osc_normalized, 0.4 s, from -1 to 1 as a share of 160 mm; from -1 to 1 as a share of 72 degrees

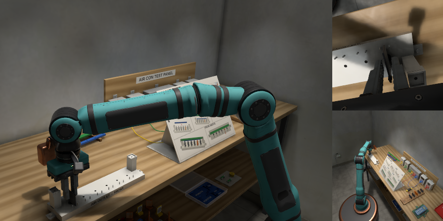R 454 683 56, -1 0 -100, -9 100 0, 16. Base. Camera -306 1039 649, 67 -65 -36, -67 -74 6

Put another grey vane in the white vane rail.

[-0.041, -0.177, 0.403, -0.001, -0.003, 0.032, 0.71, 0.000, 0.000, 0.000]
